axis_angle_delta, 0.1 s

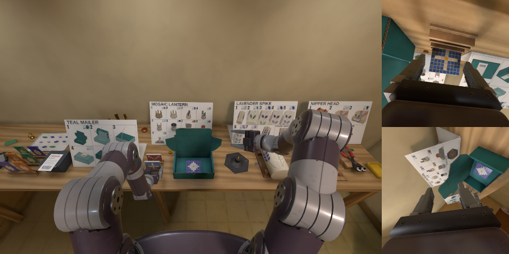R 551 -218 277, 61 62 -49, -63 0 -78, 60. L 490 218 74, 80 5 -60, -5 100 1, 94. Base. Camera 25 0 865, 72 0 -70, 0 -100 0

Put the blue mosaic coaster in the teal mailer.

right position: 0.0 0.0 0.0; rotation: 0.96 0.19 0.21 0.1
left position: 0.0 0.4 -0.2; rotation: 0.21 -0.97 0.15 1.9
base: 0.0 0.0 0.0
